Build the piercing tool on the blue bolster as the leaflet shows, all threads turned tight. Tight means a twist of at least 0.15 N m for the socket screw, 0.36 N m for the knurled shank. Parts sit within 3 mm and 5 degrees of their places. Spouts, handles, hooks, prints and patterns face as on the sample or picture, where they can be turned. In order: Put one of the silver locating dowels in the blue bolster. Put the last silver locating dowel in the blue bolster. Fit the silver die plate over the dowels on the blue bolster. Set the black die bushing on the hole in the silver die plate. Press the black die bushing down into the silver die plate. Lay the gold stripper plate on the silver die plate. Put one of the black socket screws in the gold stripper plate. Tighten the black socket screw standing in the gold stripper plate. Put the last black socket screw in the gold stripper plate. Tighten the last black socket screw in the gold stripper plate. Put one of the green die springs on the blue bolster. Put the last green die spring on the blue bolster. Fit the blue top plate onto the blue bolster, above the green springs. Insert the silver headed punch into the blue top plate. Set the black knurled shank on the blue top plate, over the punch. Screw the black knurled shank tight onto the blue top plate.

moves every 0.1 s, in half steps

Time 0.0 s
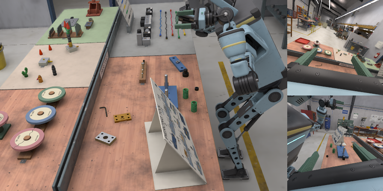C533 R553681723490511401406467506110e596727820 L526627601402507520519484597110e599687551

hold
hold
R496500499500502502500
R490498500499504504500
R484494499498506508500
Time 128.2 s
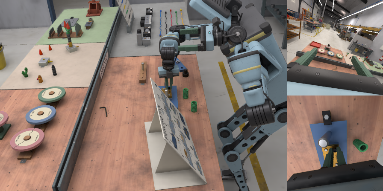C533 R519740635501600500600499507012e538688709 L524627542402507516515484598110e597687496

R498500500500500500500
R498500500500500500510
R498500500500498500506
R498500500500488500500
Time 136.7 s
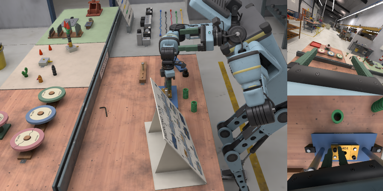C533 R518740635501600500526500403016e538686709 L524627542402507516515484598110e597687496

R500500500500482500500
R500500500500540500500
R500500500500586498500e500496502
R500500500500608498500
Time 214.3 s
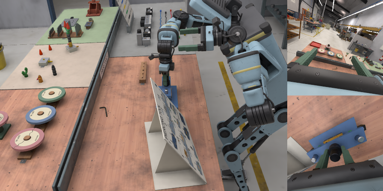C533 R514726627500600500539500592039e540663699 L524627542402507516515484598110e597687496

R500502500502612500500
R500502500502610500500
R500502500502610500500
R500502500502610500500e508478490
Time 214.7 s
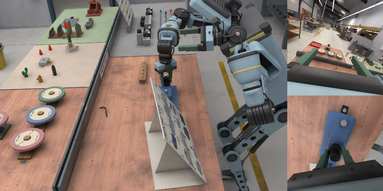C533 R514726627500600500594500534039e541660698 L524627542402507516515484598110e597687496

R500502500502604500500
R500502500502566500500
hold
hold
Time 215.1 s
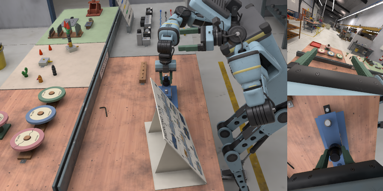C533 R514726627500600500600500495039e542657697 L524627542402507516515484598110e597687496

hold
R500502500502498500510
R500502500502488500506
R500502500502450500500
R500500500500410500500
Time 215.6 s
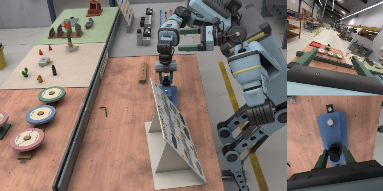C533 R514727627500600501599500511045e542658697 L524627542402507516515484598110e597687496

R500498500500392498500
R500500500500390498500
R500500500500390500500
R500500500500390500500
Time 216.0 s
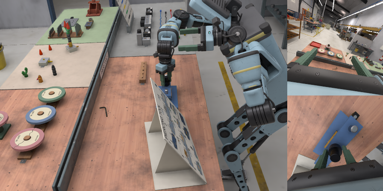C533 R514727627501600501560499580045e541662698 L524627542402507516515484598110e597687496

R500500500500390500500
R500500500498390500500
R500500500498390500500e497510505
R498500500500390500500
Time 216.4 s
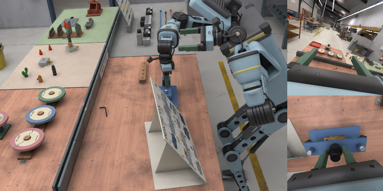C533 R514727627500600500482500598045e540666699 L524627542402507516515484598110e597687496

R500500500500390500500
R500500500500390500500
R500500500500390500500
R500500500500390498500
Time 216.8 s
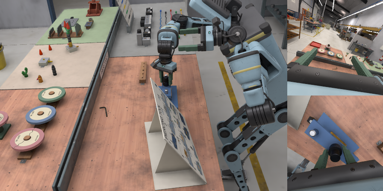C533 R514727627500600501415500552045e539669699 L524627542402507516515484598110e597687496

R500500500500390500500
R500500500500390500500e498502500
R500500500500390500500
R500500500500390500500
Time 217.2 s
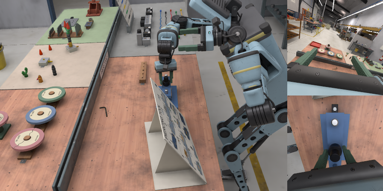C533 R514726627500600501404500473045e539670699 L524627542402507516515484598110e597687496

R500500500500390498500
R500500500500390500500
R500500500500390500500
R500500500500390500500
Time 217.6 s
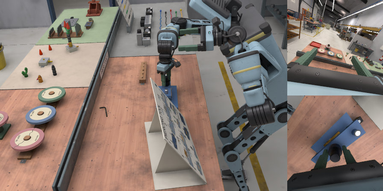C533 R514727627500600501455501411045e539673700 L524627542402507516515484598110e597687496

R500500500500390500500
R500500500500390500500
R500500500500390500500
R500500500500398500482
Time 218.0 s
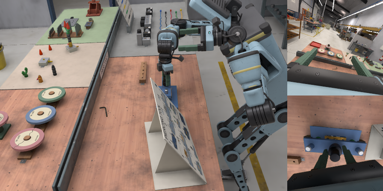C533 R514726627500600500536500407045e538675700 L524627542402507516515484598110e597687496

R500500500500434500500
R500500500500480500500
R500500500500540500500e501488496
R500500500500588500500 Le498500500
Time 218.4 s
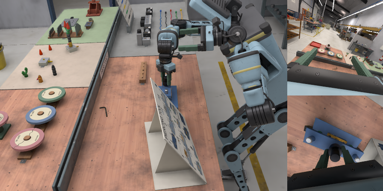C533 R514727627500600500550500414039e538674700 L524627542402507516515484598110e597688496

R500500500500608500500
R500500500500610500500
R500500500500612500500
R500500500500612500500e501486498
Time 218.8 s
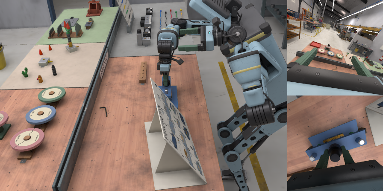C533 R514727627500600500471501404039e538674700 L524627542402507516515484598110e597687496

R500500500500612500500
R500500500500610500500
R500500500500610500500
R500500500500610500500
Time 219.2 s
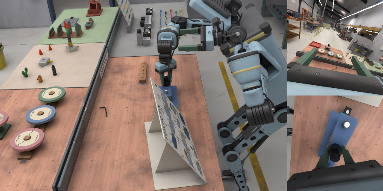C533 R514727627500600500410500457039e539671700 L524627542402507516515484598110e597688496

R500500500500612500500
R500500500500612500500
R500500500500610500500e503484497
R500502500502612500500
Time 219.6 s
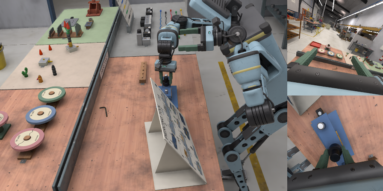C533 R514727627500600500408500538039e539669699 L524627542402507516515484598110e597687496

R500502500502612500500
R500502500500612500500
R500502500500610500500
R500502500500610500500
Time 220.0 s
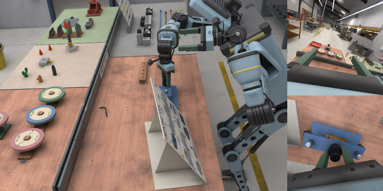C533 R514727627500600500467500594039e540666699 L524627542402507516515484598110e597687496

R500502500500610500500
R500502500502612500500e505482497
R500502500502612500500
R500502500502612500500
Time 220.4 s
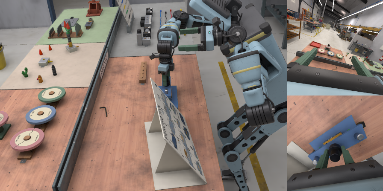C533 R514727627500600500548500588039e540663699 L524627542402507516515484598110e597687496

R500502500502610500500
R500502500502610500500
R500502500502612500500
R500502500502604500500
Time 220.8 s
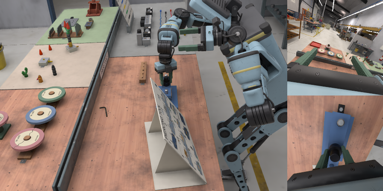C533 R514727627500600500597500523039e541660698 L524627542402507516515484598110e597687496

R500502500502564500500
R500502500502524500500
hold
hold
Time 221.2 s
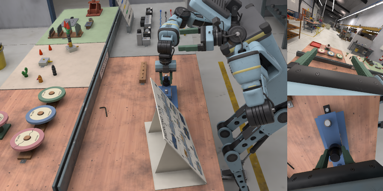C533 R514727627500600500600500494039e542658697 L524627542402507516515484598110e597687496

R500502500502496500510
R500502500502488500506
R500502500500450500500e498506499
R500500500500412498500
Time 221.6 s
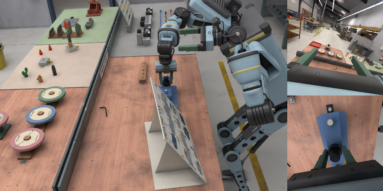C533 R514727627500600501599500511045e542659697 L523627542402507516515484598110e597687496

R500498500500396498500
R500498500500392500500
R500500500500392500500
R500500500500392500500
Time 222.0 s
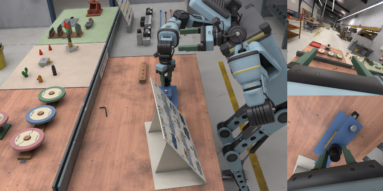C533 R514727627501600501561499579045e541663698 L524627542402507516515484598110e597687496

R500500500500392500500
R500500500498390500500e496510501
R500500500500392500500
R498500500500392500500
